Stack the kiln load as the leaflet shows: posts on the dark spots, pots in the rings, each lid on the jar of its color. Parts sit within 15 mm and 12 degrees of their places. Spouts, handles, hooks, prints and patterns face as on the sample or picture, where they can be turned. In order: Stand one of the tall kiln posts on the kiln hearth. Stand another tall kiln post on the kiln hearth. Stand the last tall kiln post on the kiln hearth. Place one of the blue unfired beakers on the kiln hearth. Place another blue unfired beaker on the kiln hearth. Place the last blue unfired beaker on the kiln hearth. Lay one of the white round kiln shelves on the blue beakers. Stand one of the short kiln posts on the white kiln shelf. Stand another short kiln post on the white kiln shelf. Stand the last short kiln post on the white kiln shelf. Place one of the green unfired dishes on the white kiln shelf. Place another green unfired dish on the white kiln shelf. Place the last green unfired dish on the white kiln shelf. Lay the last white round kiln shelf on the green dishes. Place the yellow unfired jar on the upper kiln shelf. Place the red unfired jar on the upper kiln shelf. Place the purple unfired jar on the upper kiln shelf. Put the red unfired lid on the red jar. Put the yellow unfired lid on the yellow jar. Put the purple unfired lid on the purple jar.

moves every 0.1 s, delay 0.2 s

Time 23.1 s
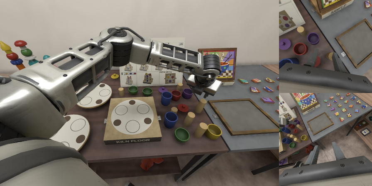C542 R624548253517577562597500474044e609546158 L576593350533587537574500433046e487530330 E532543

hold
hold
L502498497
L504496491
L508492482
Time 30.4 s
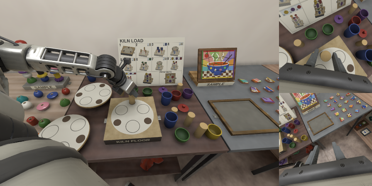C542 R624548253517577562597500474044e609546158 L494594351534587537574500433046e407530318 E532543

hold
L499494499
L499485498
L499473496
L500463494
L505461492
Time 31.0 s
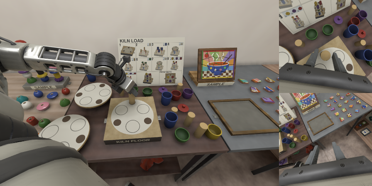C542 R624548253517577562597500474044e609546158 L494589351534587537574500433046e405529316 E532542

L513465489
L524476486500502500500e518482514
L534487484500505500500e525481519
L541500482500510500500
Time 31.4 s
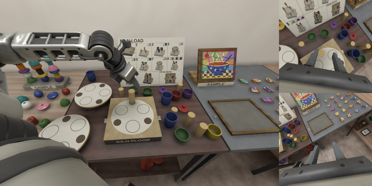C542 R624548253517577562597500474044e609545158 L498573347534586537574500432046e409524319 E532543

L546510481500514500500
L548515481500515499500
L548517481500515499500
L548518481500516499500e545498516
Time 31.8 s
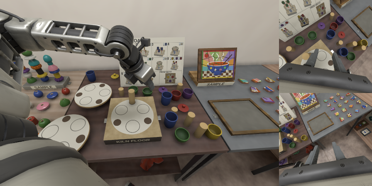C542 R624548253517577562597500474044e609545158 L516574339539587531562500421046e425520329 E532543

L548518480500516500500
L547518481500515500500
L546519482500513499500
L542521485500509499500
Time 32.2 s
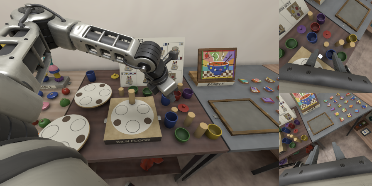C542 R624548253517577562597500474044e609545159 L537582330545587521541500409046e446520335 E532543

L537521488
L526517493500502500500e529509500
L514512497e517503499
L505507499500500499500
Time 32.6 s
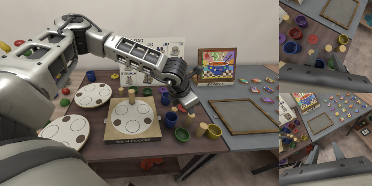C542 R624548253517577562597500474044e609545158 L555591323548587515531500405046e463525336 E532543

hold
hold
hold
L501506501
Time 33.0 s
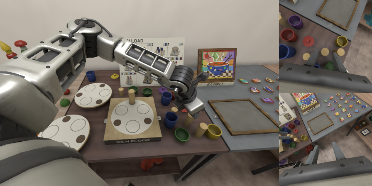C542 R624548253517577562597500474044e609546158 L557594323548586515531500405046e465526336 E532543

L503513502
L505518502500500501500
L505519501
L504516501
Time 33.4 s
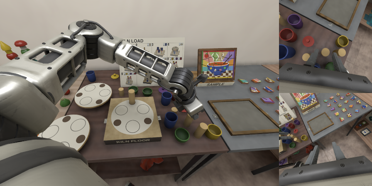C542 R624548253517577562597500474044e609546158 L558598323548586515531500405046e467529335 E532543

L502512501
L501508501
L501504500
L501501500
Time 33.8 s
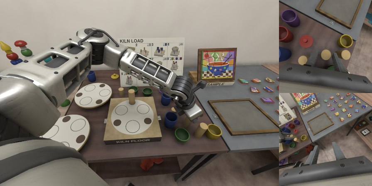C542 R624548253517577562597500474044e609546158 L559604324547587515531500405046e468533335 E532543

hold
hold
L500500500500500500479
hold
hold
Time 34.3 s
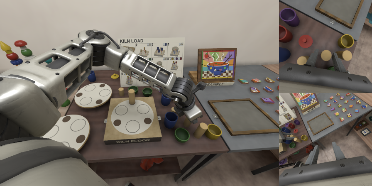C542 R624548253517577562597500474044e609546158 L560605324547587515531500405046e469533335 E532543

hold
hold
L500500500500500500492
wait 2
L499494500
L498486500
L496473500500501500500
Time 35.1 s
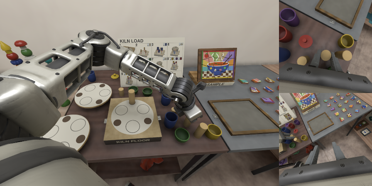C542 R624548253517577562597500474044e609546158 L560605324547587515531500405030e468532335 E532542

L492463499500502500500e488475500
L486459499500503500500
L479463499500504500500
L472470499500505500500
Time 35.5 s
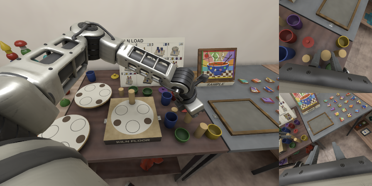C542 R624548253516577562597500474044e609546158 L557592323548587514529500404030e463523335 E532543

L466478498500505500500
L459488498500505500500
L454497498500505500500
L451504498500505500500e448504487
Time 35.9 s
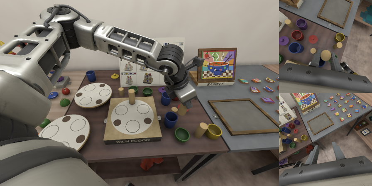C542 R624548253516577562597500474044e609546158 L543580323549587511522500402030e445520334 E532543

L450508497500505500500
L454512497500504500500
L461515498
L475515500
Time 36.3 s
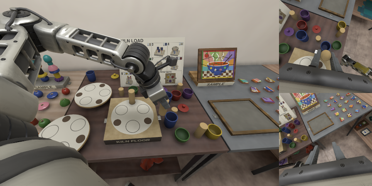C542 R624548253516577562597500474044e609546158 L522581322550586508515500401030e422523327 E532543

L487512500
L495508500
hold
hold
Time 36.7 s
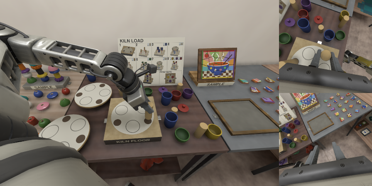C542 R624548253516577562597500474044e609546158 L512587322550586507514500401030e414527323 E532543

hold
L501505500
L501510500
L500512500
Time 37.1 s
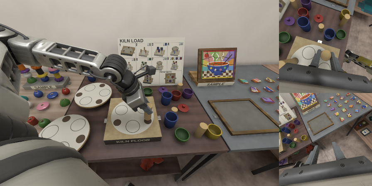C542 R624548253517577562597500474044e609546158 L513589322550586507514500401030e415527324 E532543

L500510500
L500507500500501501500
L500504500
L500502500500500500500
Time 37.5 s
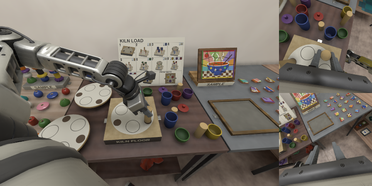C542 R624548253517577562597500474044e609546158 L513593322549587507513500401030e416529324 E532543

hold
hold
L500500500500500500516
hold
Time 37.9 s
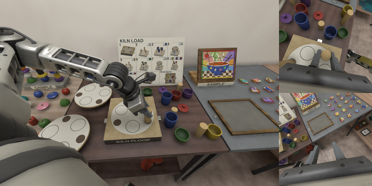C542 R624548253517577562597500474044e609546158 L513594322549587507513500401030e416529324 E532543

hold
hold
hold
hold
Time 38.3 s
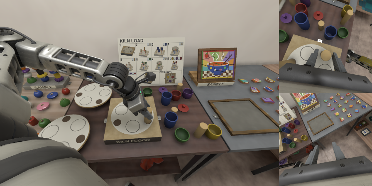C542 R624548253517577562597500474044e609546158 L513594322549587507513500401046e416529324 E532543

L499494500
L498487499
L500479498
L505474498
L518477495e518485510
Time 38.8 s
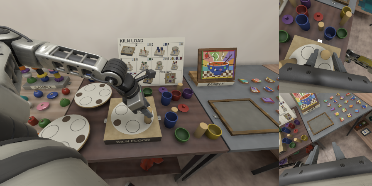C542 R624548253517577562597500474044e609546158 L512588322549587507513500401046e415528324 E532543

L531485492500501500500e533484518
L542496491500503498500e542490521
L548504489500505496500e546497520
L550507488500506494500e547501516
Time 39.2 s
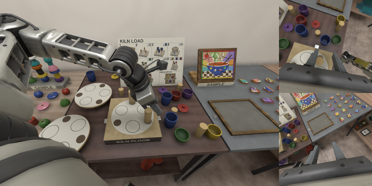C542 R624549253517577562597500474044e608546158 L525582319550586506511500401046e427523330 E532543

L551509488500507494500e548505512
L550512489500508494500e546509509
L549513489500507494500
L544515490501505495500
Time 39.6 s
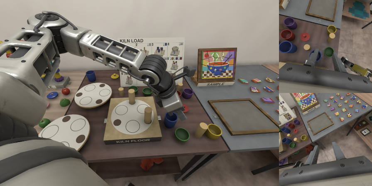C542 R624548253517577562597500474044e609546158 L547586313557582500501499400046e449524336 E532543

L538517492
L526515496500501499500
L514511498
L505506500
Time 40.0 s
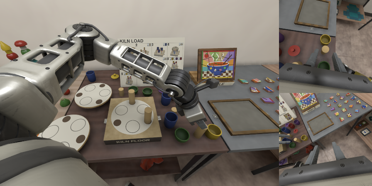C542 R624548253517577562597500474044e608546158 L563593309560580497496500400046e464530336 E532543

L502502500
hold
hold
L501506501
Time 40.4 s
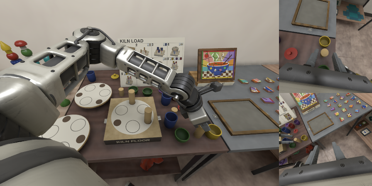C542 R624548253517577562597500474044e609546158 L565594309561580497496500400046e466531336 E532543

L503513501e506505500
L505517500
L507518500
L505516500
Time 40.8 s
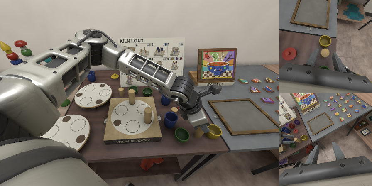C542 R624548253516577562597500474044e609546158 L566599309561580497496500400046e468533335 E532543

L504512501
L502507500
L501504500
hold
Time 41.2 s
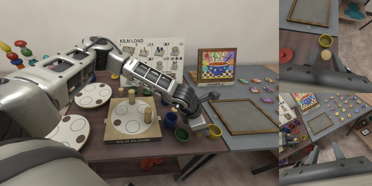C542 R624548253517577562597500474044e609546158 L568604310560580497496500400046e470537335 E532543

hold
hold
L500500500500500499479
hold
hold
